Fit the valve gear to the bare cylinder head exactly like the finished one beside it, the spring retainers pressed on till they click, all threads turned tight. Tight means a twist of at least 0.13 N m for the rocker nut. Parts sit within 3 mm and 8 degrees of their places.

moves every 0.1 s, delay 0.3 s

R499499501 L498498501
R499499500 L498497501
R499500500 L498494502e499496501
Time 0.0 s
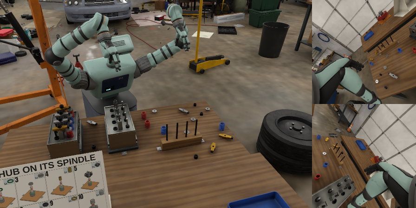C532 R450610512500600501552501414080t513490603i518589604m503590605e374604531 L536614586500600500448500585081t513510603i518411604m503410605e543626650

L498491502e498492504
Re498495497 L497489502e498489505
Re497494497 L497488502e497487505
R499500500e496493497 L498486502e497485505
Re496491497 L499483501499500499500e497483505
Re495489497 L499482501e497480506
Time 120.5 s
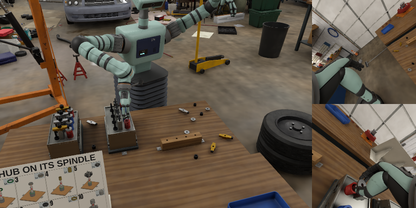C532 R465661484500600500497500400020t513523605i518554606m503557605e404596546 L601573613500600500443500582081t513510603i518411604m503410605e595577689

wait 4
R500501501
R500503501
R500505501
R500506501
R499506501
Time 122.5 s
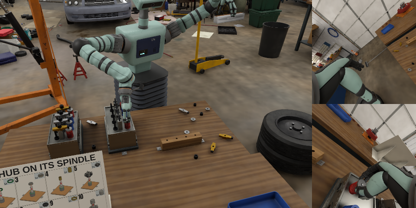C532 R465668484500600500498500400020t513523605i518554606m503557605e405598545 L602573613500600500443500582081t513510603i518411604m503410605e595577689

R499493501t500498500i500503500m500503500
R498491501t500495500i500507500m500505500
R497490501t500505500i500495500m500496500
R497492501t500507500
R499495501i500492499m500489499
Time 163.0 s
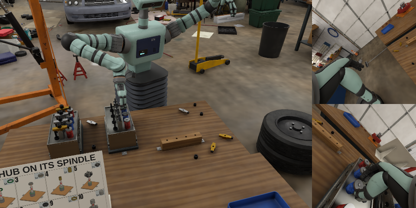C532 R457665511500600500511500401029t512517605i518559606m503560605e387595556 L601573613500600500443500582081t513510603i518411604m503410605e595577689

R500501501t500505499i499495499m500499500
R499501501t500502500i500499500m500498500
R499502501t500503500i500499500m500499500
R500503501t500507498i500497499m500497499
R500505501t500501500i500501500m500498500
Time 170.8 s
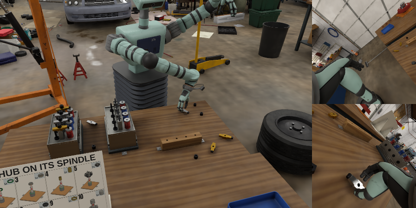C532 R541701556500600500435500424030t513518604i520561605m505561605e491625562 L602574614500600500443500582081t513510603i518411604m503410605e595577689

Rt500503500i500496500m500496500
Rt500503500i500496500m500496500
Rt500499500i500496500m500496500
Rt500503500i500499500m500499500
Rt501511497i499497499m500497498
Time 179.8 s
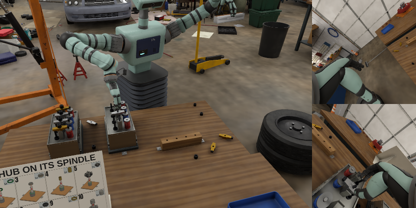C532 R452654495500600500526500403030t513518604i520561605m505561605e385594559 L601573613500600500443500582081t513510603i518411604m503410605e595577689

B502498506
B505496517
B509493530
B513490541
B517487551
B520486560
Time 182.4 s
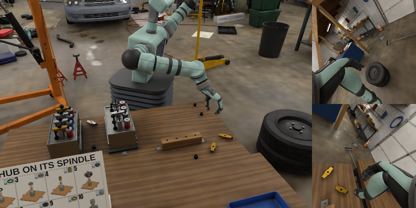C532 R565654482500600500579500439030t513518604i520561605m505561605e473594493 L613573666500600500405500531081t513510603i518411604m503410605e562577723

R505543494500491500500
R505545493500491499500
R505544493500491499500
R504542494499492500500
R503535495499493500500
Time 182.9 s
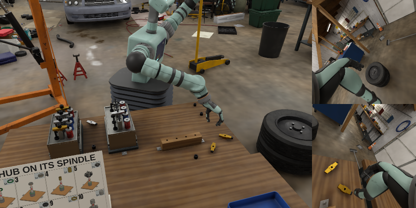C532 R567672479499600501586501449030t513518604i520561605m505561605e479598491 L613573666500600500405500531081t513510603i518411604m503410605e562577723

R502527496500494499500e517512501
R501519497500496499500
R501511499499497500500
R500504500
hold
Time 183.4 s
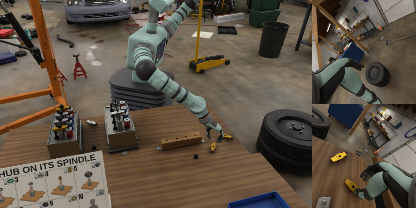C532 R570694475499600501593501462030t513518604i520561605m505561605e488606490 L613573666500600500405500531081t513510603i518411604m503410605e562577723

hold
hold
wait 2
R499506501
R499512502
R499512502
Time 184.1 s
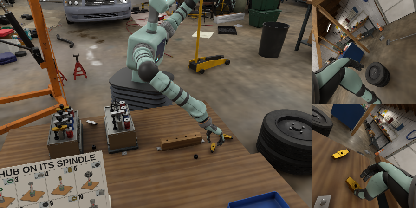C532 R570697475499600500594500465030t513518604i520561605m505561605e490608490 L613573666500600500405500531081t513510603i518411604m503410605e562577723

R499509501t500502500i500498500m500497500
R499504501t500505500i500496500m500495500
R499500501
R499499501t500504500i500496500m500495500
Rt500503500i500496500m500495500
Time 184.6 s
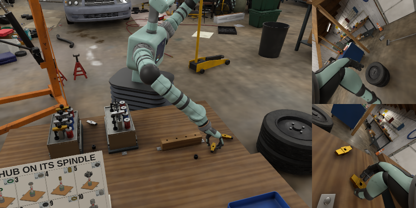C532 R570703475499600500594501465028t513519604i520560605m505560605e492611490 L613573666500600500405500531081t513510603i518411604m503410605e562577723

Rt500503500i500496500m500495500
Rt500499500i500496500m501500500
Rt500504499i500499500m500498499
Rt501511497i499497499m500495498
Rt502519494i499494497m499491496
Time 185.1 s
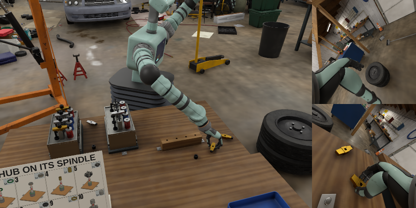C532 R570703475499600500594500465019t513522605i520555605m505554606e492612490 L613573666500600500405500531081t513510603i518411604m503410605e562577723

Rt502519494i499492497
Rm500490496
hold
Ri499492498
R499497500
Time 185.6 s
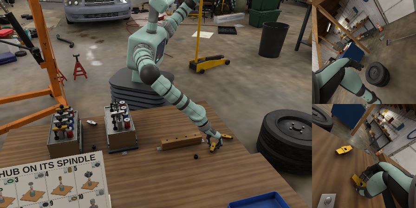C532 R570703475499600500594500465017t513524604i520554605m505554605e492612490 L613573666500600500405500531081t513510603i518411604m503410605e562577723

R499488500
R499476501
R499463502
R499452501
R499447501
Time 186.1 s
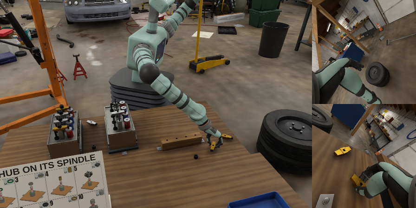C532 R570700475499600500594500465017t513524604i520554605m506553605e491610490 L613573666500600500405500531081t513510603i518411604m503410605e562577723

R499445501
R500445501
R500448501
R499455501
R499462501
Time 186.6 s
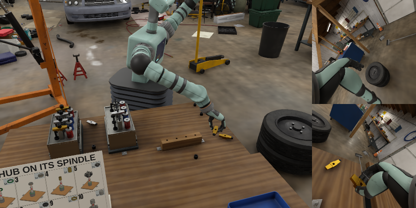C532 R570673475500600500594500465017t513524604i520554605m506553605e482599491 L613573666500600500405500531081t513510603i518411604m503410605e562577723

R499473500
R500483501
R500491501
hold
hold
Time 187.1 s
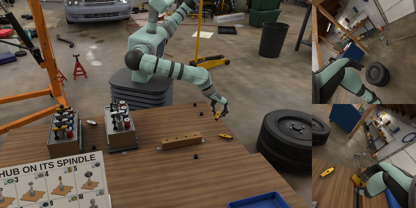C532 R570654475499600500594500465017t513524604i520554605m506553605e476595492 L613573666500600500405500531081t513510603i518411604m503410605e562577723

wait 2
B500501498
B499503491
B497506482
B496509472
B495512463
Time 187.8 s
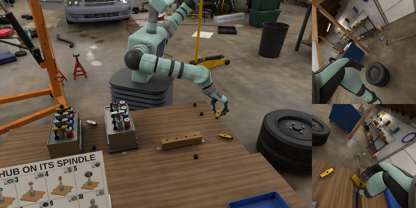C532 R570653475499600500594501465017t513524604i520554605m506553605e476595492 L613573666500600500405500531081t513510603i518411604m503410605e563577723

B494515454
B493518447
B493520440
B492521434
B491523429
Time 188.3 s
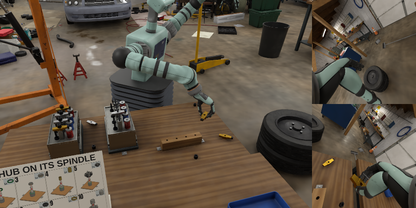C532 R551653471499600500589501454017t513524604i520554605m506553605e460595500 L617573656500600500409500542081t513510603i518411604m503410605e573577718

B491525425
R499497502 B491526422
B491526421
B491526421
B491526422
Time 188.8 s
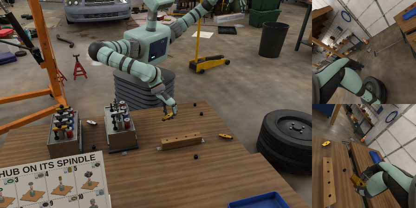C532 R509653471500600500574501432017t513524604i520554605m506553605e428595522 L620573632500600500423500564081t513510603i518411604m503410605e594577704

B491525425
B491524428
B492522432
B492520438
B493518445
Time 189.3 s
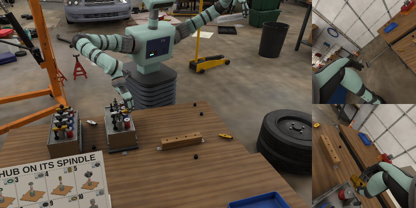C532 R462653485500600500550500414017t513524604i520554605m506553605e400595558 L617573606500600500446500584081t513510603i518411604m503410605e613577681

B494516452
B495513460
B496510470
B497507479
B499504488
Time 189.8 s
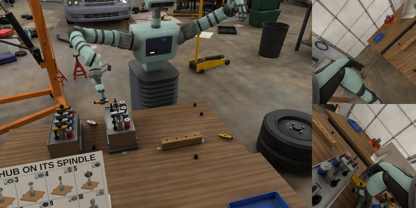C532 R430652504500600500529500404017t513524604i520554605m506553605e387595589 L608573587500600500467500594081t513510603i518411604m503410605e622577661

hold
hold
hold
hold
hold
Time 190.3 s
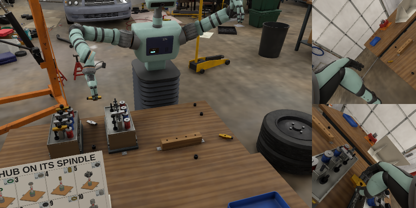C532 R422652512500600500522500403017t513524604i520554605m506553605e384595599 L605573581500600500473500596081t513510603i518411604m503410605e624577654

hold
hold
hold
R501498501500504500500
R502498502500508500500
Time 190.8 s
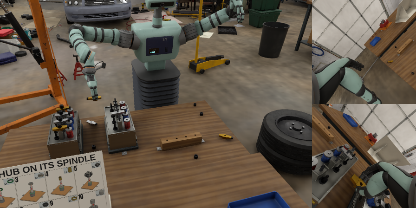C532 R422652512500600500522500403017t513524604i520554605m506553605e384595599 L605573581500600500473500596081t513510603i518411604m503410605e624577655

R504498503500512500500
R505498504500516500500
R505498504500518500500
R505498503500518500500
R505498503499519500500
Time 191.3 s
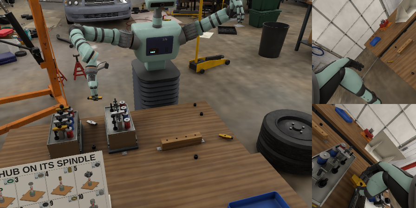C532 R423653512500600501508501400017t513524604i520554605m506553605e385594599 L605573581500600500473500596081t513510603i518411604m503410605e624577655

R505498503500519500500
R506498503500519500500
R505499504500519500500
R505499504500518500500
R505498503500518500500
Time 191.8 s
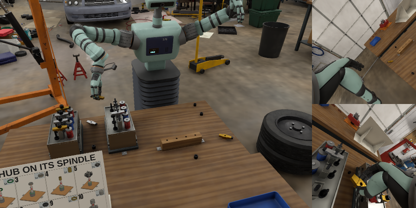C532 R426652513500600501472501404017t513524604i520554605m506553605e387594595 L605573581500600500473500596081t513510603i518411604m503410605e624577655

R505498503500519500500
R505498504500519501500
R505499504500519501500
R505498503500519500500e516494486
R505498503500518500500
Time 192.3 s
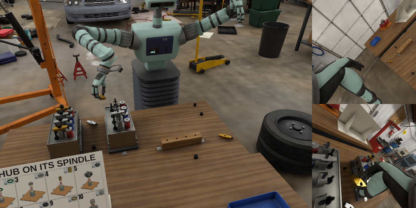C532 R428652514500600500440500420017t513524604i520554605m506553605e392593589 L605573581500600500473500596081t513510603i518411604m503410605e624577655

R505498504500518500500
R505499503500519500500
R505498503500519500500
R505498503500519500500
R505498503500519500500
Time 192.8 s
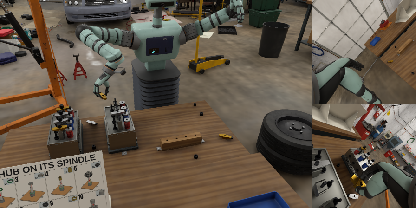C532 R431652516500600500415500447017t513524604i520554605m506553605e400591582 L605573581500600500473500596081t513510603i518411604m503410605e624577655

R505499504501518500500
R504499504501518500500t503518494m498490496
R504498503500519500500
R505498503500519500500
R505499503500519500500i500492498m500492497
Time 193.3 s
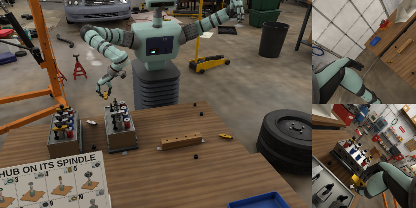C532 R434653517500600501402500480017t513524604i520554605m506553605e408590576 L605573581500600500473500596081t513510603i518411604m503410605e624577655

R504499503500518500500
R504498504500518500500
R504498504500519500500
R504499503500519500500
R505499503500518500500t500518494
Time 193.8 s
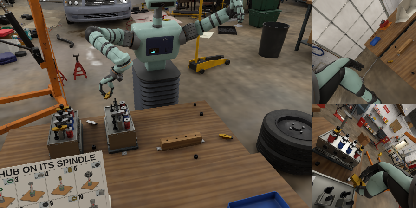C532 R437652518501600500401500516017t515524604i521554605m505553605e415590572 L605574581500600500473500596081t513510603i518411604m503410605e624577655

R505498504500518500500
R504498504500519500500
R504499503500519500500
R504499503500519500500
R505498504500519500500
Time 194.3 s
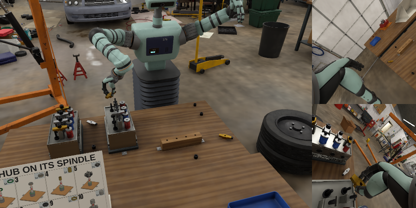C532 R439652519500600500414500551017t514524604i521554605m505553605e421592569 L605574581500600500473500596081t513510603i518411604m503410605e624577655

R504498504500518500500
R504499503500518500500
R504499503500519500500e509503496
R504499504500519500500e508500498
R504498504500517500500e504503499
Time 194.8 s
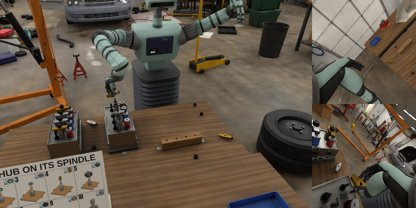C532 R442652521500600500437500578017t514524604i521554605m505553605e425594567 L605574581500600500473500596081t513510603i518411604m503410605e624577655

R504498503500515500500
R502500503500512500500
R501503503500508500500
R501504502500505500500e504503498
Re505500499
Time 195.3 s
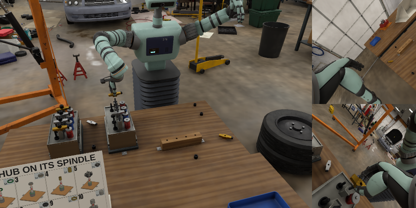C532 R445652522500600500466500594017t514524604i521554605m505553605e427596565 L605574581500600500473500596081t513510603i518411604m503410605e624577655

hold
R500499502
hold
hold
hold
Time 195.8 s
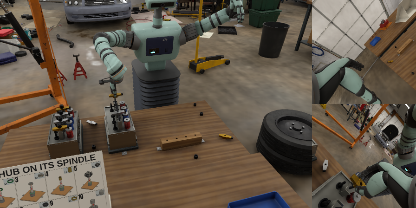C532 R445654522500600500472500596017t514524604i521554605m505553605e427596565 L605574581500600500473500596081t513510603i518411604m503410605e624577655

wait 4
R499499502
hold
hold
hold
R499499501
R498499502
R498500502
R499502502
R499504501
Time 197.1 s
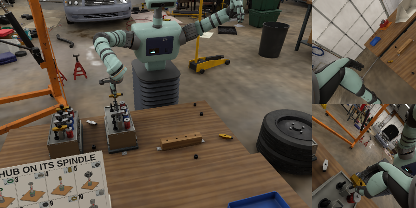C532 R445654522500600500472500596017t514524604i521554605m505553605e426597565 L605573581500600500473500596081t513510603i518411604m503410605e624577655

R499506501
R500509502t500517494i498492497
R500511502
R500511502
R499511502
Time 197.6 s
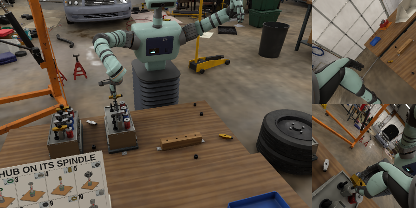C532 R444657522500600500472500596017t514524604i521554605m505553605e426598565 L605573581500600500473500596081t513510603i518411604m503410605e624577655

R499507502
R500504502
R500502502
hold
hold
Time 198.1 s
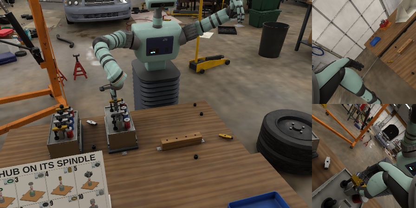C532 R444663522500600501472499596017t513524604i520554605m505553605e425602564 L605574581500600500473500596081t513510603i518411604m503410605e624577655

Rt500514496i499494498m500494497
Rt500505499i500498499m500498499
R499500501t500499500i500501500m500501500
Rt500499500i500501500m500501500
Rt500498500i500502500m500502500
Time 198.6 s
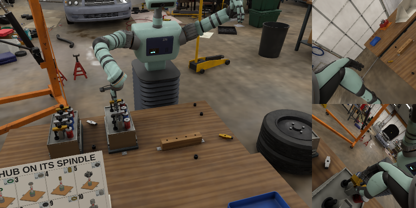C532 R444664522500600500472500596017t513524604i520553605m505553605e425603564 L605574581500600500473500596081t513510603i518411604m503410605e624577655

R500499502t500498500i500503500m500503500
Rt500496500i500505500m500507500
Rt500496500m500507500
Rt500497500m500504500
R499497501t500499500
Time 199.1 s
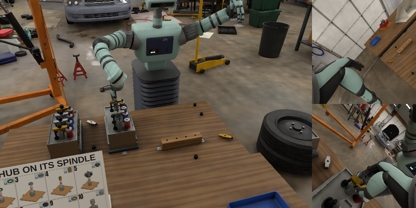C532 R444664522500600500472499596023t513521604i520557605m505556605e425603564 L605574581500600500473500596081t513510603i518411604m503410605e624577655

R499488501i500501500
R500479502
R499477502499498500500
R498479502500496500500
R495487502500493500500
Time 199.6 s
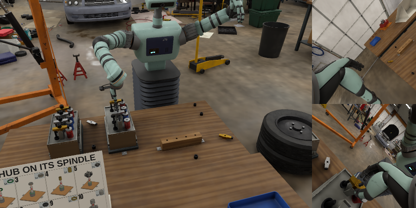C532 R444661522500600500472500596031t513518604i520560605m505561605e426601564 L605573581500600500473500596081t513510603i518411604m503410605e624577655

R493495502500488500500
R490498502500484500500
R489499503500482500500
R489499503500481500500
R489499503500481500500
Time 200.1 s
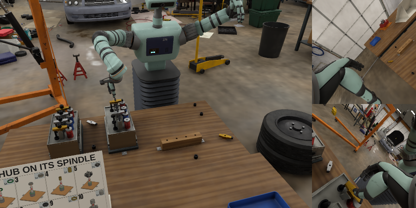C532 R442654522500600500458500591031t513518604i520561605m505561605e425595566 L605574581500600500473500596081t513510603i518411604m503410605e624577655

R489500503500481500500
R489501503500482500500
R489501502500482500500
R489501502500481500500
R489502503500481500500
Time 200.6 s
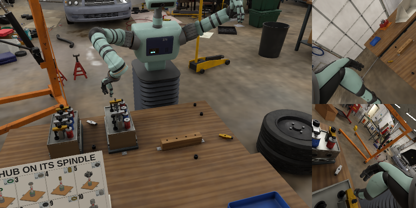C532 R436655523500600500428500570031t513518604i520561605m505561605e421591569 L605573581500600500473500596081t513510603i518411604m503410605e624577655

R488502503499481500500
R488502503499481500500
R489503503500482500500
R489505502500482500500
R489506502500481500500
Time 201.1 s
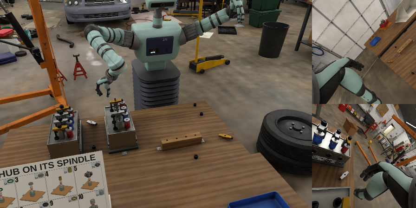C532 R430657524500600500408500539031t513518604i520561605m505561605e414589573 L605574581500600500473500596081t513510603i518411604m503410605e624577655

R489508503500481501500
R489509503500481500500
R489510503500481500500
R489510502499482500500
R489510502499482500500
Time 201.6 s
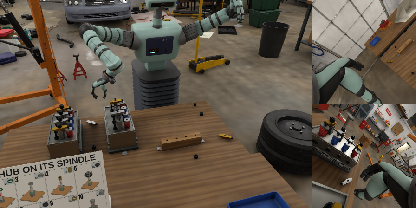C532 R424661525500600500400500504031t513518604i520561605m505561605e406589578 L605573581500600500473500596081t513510603i518411604m503410605e624577655

R489511502500481500500
R488511503500481500500
R488511503500481500500
R489511502500481500500
R489511503500482500500
